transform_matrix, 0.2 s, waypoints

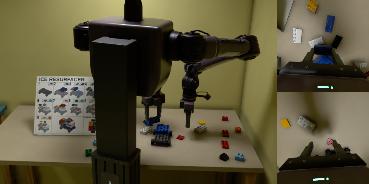R 379 -155 77, 0 0 -100, -97 -24 0, 67. L 346 19 88, 0 0 -100, 77 -64 0, 57. Base. Camera -1173 -544 852, 86 36 -36, 39 -92 0
right matrix: 0.237 -0.972 0.000 0.379 -0.971 -0.237 0.005 -0.155 -0.004 -0.001 -1.000 0.077; gripper: 0.067
left matrix: 0.635 0.772 0.005 0.346 0.772 -0.635 0.001 0.019 0.004 0.003 -1.000 0.088; gripper: 0.057
base: 0.000 0.000 0.000

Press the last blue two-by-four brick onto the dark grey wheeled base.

right matrix: 0.237 -0.972 0.001 0.379 -0.972 -0.237 0.002 -0.156 -0.001 -0.001 -1.000 0.077
left matrix: 0.850 0.527 -0.004 0.304 0.527 -0.850 0.004 -0.021 -0.002 -0.006 -1.000 0.097; gripper: 0.044
